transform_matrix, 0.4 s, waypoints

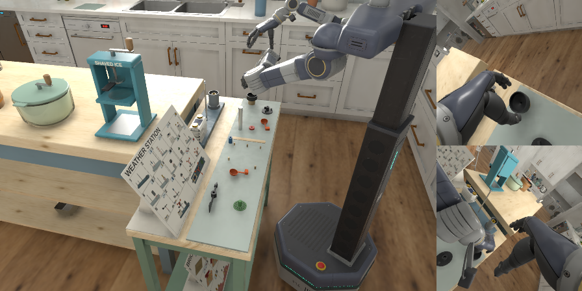R 584 -117 1117, 10 14 -98, 57 80 17, 96, tips 15 -12 123, 21 106 124, 4 106 125, -13 107 122, -28 104 102. L 594 -73 898, 0 0 -100, -100 2 0, 71, tips 15 -4 124, 23 -90 125, 6 -90 125, -10 -40 66, -21 -39 60. Base. Camera -356 1167 1705, 56 -57 -61, -73 -69 -2
right matrix: -0.817 0.568 0.101 0.584 0.577 0.804 0.141 -0.117 -0.001 0.173 -0.985 1.117; gripper: 0.096; thumb: 0.015 -0.012 0.123; index: 0.021 0.106 0.124; middle: 0.004 0.106 0.125; ring: -0.013 0.107 0.122; little: -0.028 0.104 0.102
left matrix: -0.024 -1.000 -0.002 0.594 -1.000 0.024 -0.001 -0.073 0.001 0.002 -1.000 0.898; gripper: 0.071; thumb: 0.015 -0.004 0.124; index: 0.023 -0.090 0.125; middle: 0.006 -0.090 0.125; ring: -0.010 -0.040 0.066; little: -0.021 -0.039 0.060
base: 0.000 0.000 0.000

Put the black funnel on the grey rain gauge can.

right matrix: -0.817 0.568 0.101 0.584 0.577 0.805 0.140 -0.117 -0.002 0.173 -0.985 1.117
left matrix: -0.024 -1.000 0.001 0.592 -1.000 0.024 -0.006 -0.073 0.006 -0.001 -1.000 0.859; ring: -0.010 -0.040 0.067
